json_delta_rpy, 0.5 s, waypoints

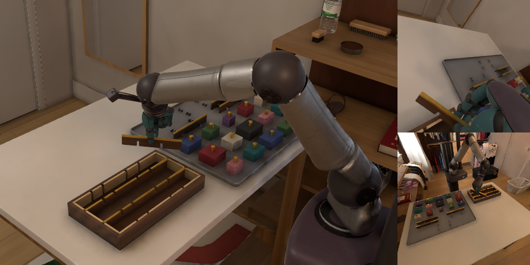R 603 8 119, 0 0 -100, 45 -89 0, 1, tips 15 37 124, 24 53 125, 6 52 125, -10 42 56, -22 42 51. Base. Camera -55 990 880, 39 -75 -53, -87 -50 6

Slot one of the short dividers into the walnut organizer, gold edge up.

{"arm": {"position": {"x": -32.7, "y": 154.2, "z": -12.9}, "rotation": {"roll": -0.1, "pitch": 0.2, "yaw": -33.0}, "grip": 0.00, "thumb": {"thumb_x": 0.9, "thumb_y": 7.3, "thumb_z": -2.7}, "index": {"index_x": -0.8, "index_y": -3.6, "index_z": -1.3}, "middle": {"middle_x": 0.3, "middle_y": -3.6, "middle_z": -2.1}, "ring": {"ring_x": -0.2, "ring_y": 0.2, "ring_z": -0.2}, "little": {"little_x": 0.7, "little_y": -0.9, "little_z": 0.7}}, "base": {"forward": 0.1, "left": 0.0, "turn_left": 0.0}}
